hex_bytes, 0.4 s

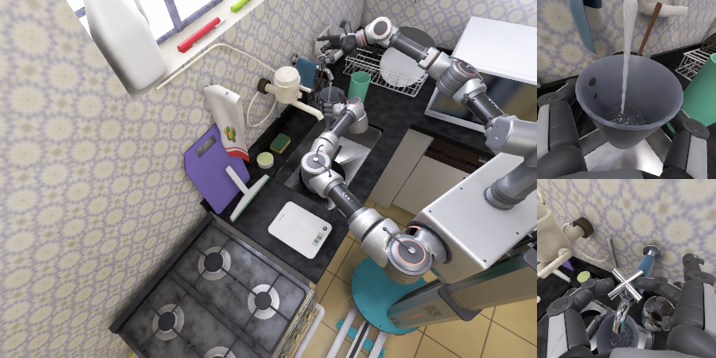R 157 691 1026, -90 43 9, 10 -1 99, 28, tips 0 -25 129, 23 83 143, 0 20 129, -23 78 145. L 212 907 983, -32 31 90, 94 0 33, 91, tips 0 58 145, 23 -51 147, 0 -51 147, -23 -52 147. Base. Camera 1070, -8 84 53, 100 9 0

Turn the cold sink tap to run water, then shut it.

800800800800800800E5A800800800800800800800800800800800800800800800800800800645800800800800800800800800800800800800800800800
